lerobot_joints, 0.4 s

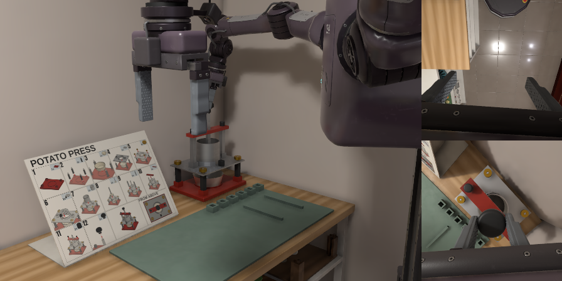R joints 111 66 -133 35 -72 34 -134, 474 -692 323, 23 7 -97, 29 -96 0, 42. L joints 167 51 -144 123 -81 41 -165, 378 278 482, 0 0 -100, -78 62 0, 110. Torso joints 929. Base. Camera 232 876 615, 14 -96 -26, -99 -14 -1
{"right_j1.pos": 111.0, "right_j2.pos": 65.5, "right_j3.pos": -132.6, "right_j4.pos": 34.7, "right_j5.pos": -72.4, "right_j6.pos": 34.1, "right_j7.pos": -134.2, "right_grip.pos": 38, "left_j1.pos": 166.8, "left_j2.pos": 51.4, "left_j3.pos": -143.6, "left_j4.pos": 123.3, "left_j5.pos": -81.4, "left_j6.pos": 40.7, "left_j7.pos": -164.8, "left_grip.pos": 100, "t1.pos": 928.6, "forward.pos": 0.0, "left.pos": 0.0, "turn_left.pos": 0.0}

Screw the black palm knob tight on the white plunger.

{"right_j1.pos": 111.9, "right_j2.pos": 74.5, "right_j3.pos": -118.7, "right_j4.pos": 50.9, "right_j5.pos": -73.7, "right_j6.pos": 8.8, "right_j7.pos": -86.3, "right_grip.pos": 34, "left_j1.pos": 166.5, "left_j2.pos": 51.2, "left_j3.pos": -143.6, "left_j4.pos": 123.0, "left_j5.pos": -81.3, "left_j6.pos": 40.7, "left_j7.pos": -164.9, "left_grip.pos": 100, "t1.pos": 928.4, "forward.pos": 0.1, "left.pos": 0.1, "turn_left.pos": 0.0}
